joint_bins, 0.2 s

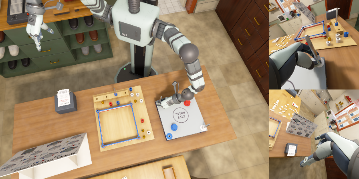R joints 157 -1 18 35 75 -74 -64, 519 -216 534, 0 0 -100, 100 0 0, 61, tips 13 -11 103, 13 89 104, 5 36 63, -8 34 55. L joints 128 29 -39 101 -66 -21 -36, 418 327 68, -21 -45 -87, -90 44 -1, 14, tips 13 -25 104, 20 -52 106, 6 -52 104, -9 -35 47. Torso joints 755. Base. Camera 829 333 1137, -37 -16 -92, -38 92 -1

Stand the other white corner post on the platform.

128 128 128 128 129 128 128 193 128 128 128 128 128 128 128 128 128 128 128 128 122 130 131 126 129 131 125 1 128 128 128 128 128 128 128 128 128 128 128 128 128 128 128 128
